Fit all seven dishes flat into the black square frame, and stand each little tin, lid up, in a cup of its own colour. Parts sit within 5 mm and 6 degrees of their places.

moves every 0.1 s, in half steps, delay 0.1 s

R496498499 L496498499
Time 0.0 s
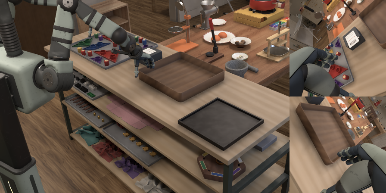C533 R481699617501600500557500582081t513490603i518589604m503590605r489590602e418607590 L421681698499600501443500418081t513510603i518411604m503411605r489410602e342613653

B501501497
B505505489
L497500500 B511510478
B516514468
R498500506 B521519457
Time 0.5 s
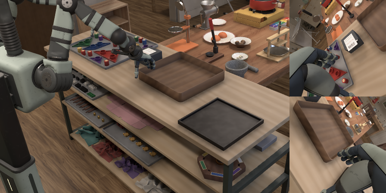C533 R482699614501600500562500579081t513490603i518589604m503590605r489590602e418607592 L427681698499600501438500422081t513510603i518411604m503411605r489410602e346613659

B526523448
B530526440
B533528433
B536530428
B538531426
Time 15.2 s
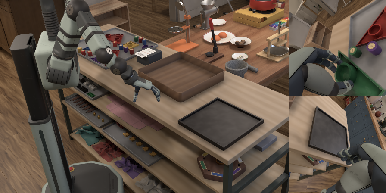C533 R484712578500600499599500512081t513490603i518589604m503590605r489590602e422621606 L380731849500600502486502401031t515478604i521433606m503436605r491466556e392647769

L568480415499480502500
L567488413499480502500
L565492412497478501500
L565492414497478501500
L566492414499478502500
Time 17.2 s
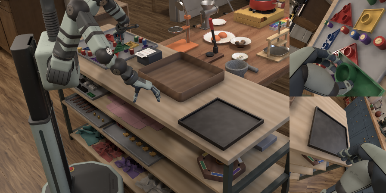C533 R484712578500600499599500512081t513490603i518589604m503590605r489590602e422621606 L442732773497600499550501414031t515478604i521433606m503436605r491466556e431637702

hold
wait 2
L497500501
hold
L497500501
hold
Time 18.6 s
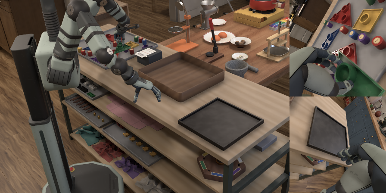C533 R485712576500600499599500512081t513490603i518589604m503590605r489590602e424621603 L443732771497600499550501414031t515478604i521433606m503436605r491466556e433637700

B514478500
B517474500
B519470500
B521467500
B524463500
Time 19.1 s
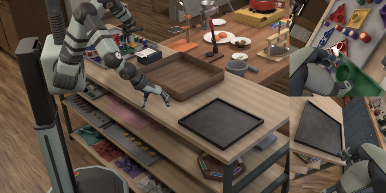C533 R498712561500600499599500512081t513490603i518589604m503590605r489590602e436621589 L456732757497600499550501414031t515478604i521433606m503436605r491466556e444637686

B526460500
B528457500
B530453500
B531450500
B533448500
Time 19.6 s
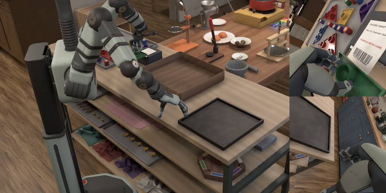C533 R516712539500600499599500512081t513490603i518589604m503590605r489590602e454621567 L474732734497600499550501414031t515478604i521433606m503436605r491466556e463637664

B535445500
B537443500
B537442500
B538441500
B538440500
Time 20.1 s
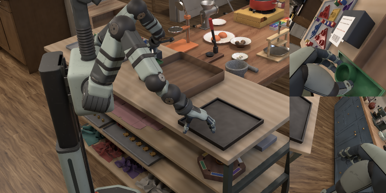C533 R540712510500600499599500512081t513490603i518589604m503590605r489590602e478621539 L498732706497600499550501414031t515478604i521433606m503436605r491466556e486637635

B540437500
B539438500
B540438500
B540438500
B540437500
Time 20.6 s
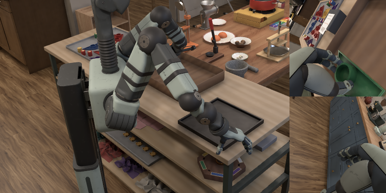C533 R566712479500600499599500512081t513490603i518589604m503590605r489590602e504621507 L524732674497600499550501414031t515478604i521433606m503436605r491466556e512637604

B539439500
B539439500
B538441500
B537443500
B536444500
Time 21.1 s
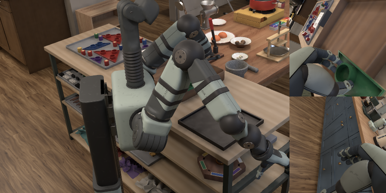C533 R588712452500600499599500512081t513490603i518589604m503590605r489590602e528621477 L546732647497600500550501414031t515478604i521433606m503436605r491466556e537637574

B534446500
B532450500
B531452500
B528455500
B526458500
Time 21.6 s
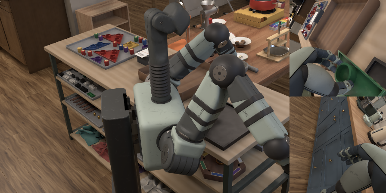C533 R611712424500600499599500512081t513490603i518589604m503590605r489590602e549621452 L569732619497600500550501414031t515478604i521433606m503436605r491466556e558637549

B525462500
B523465500
B520469500
B517473500
B515477500
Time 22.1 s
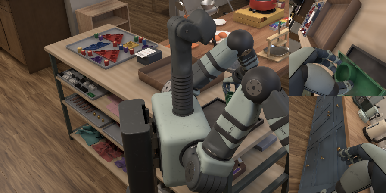C533 R625712407500600499599500512081t513490603i518589604m503590605r489590602e563621436 L583732602497600500550501414031t515478604i521433606m503436605r491466556e572637532

B512481500
B509485500
B506490500
B504495500
hold
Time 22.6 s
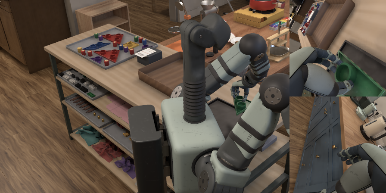C533 R631712400500600499599500512081t513490603i518589604m503590605r489590602e568620429 L589732596497600500550501414031t515478604i521433606m503436605r491466556e577637525

hold
hold
hold
hold
L499522497501500498500
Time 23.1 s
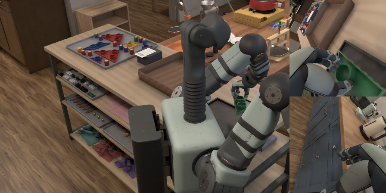C533 R631712401500600499599500512081t513490603i518589604m503590605r489590602e568621429 L588732596497600499550501414031t515478604i521433606m503436605r491466556e577637526

L498548499504500497500
L499562502504502495500
L499566502505502494500
L497556501
L498542499
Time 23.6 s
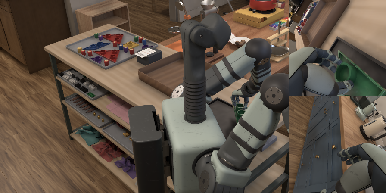C533 R631712401500600499599500512081t513490603i518589604m503590605r489590602e568621429 L589747596500600503550502413031t515478604i521433606m503436605r491466556e584645529

L498522499501500498500
hold
hold
hold
L498500499
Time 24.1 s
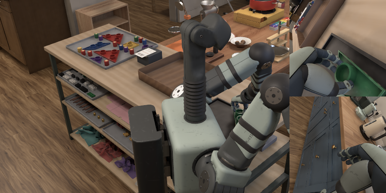C533 R630712401500600499599500512081t513490603i518589604m503590605r489590602e568621429 L589750596501600503550502413031t515478604i521433606m503436605r491466556e586648530

L503502499
L507502499
L507502499
L507502499
L507504499
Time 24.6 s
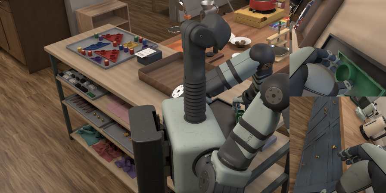C533 R631712401500600499599500512081t513490603i518589604m503590605r489590602e568621429 L591751596501600503550502413031t515478604i521433606m503436605r491466556e586649530

L509504500498500499500
L509504500
L507502499
L507502499
L510502498
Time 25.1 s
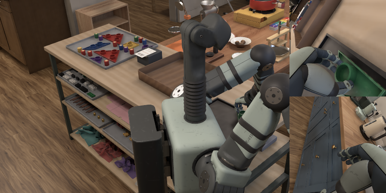C533 R631712401500600499599500512081t513490603i518589604m503590605r489590602e568621429 L594753596501600502550502413031t515478604i521433606m503436605r491466556e587650531

L510504498
L507504499
L507504499
L507504499
L504504500
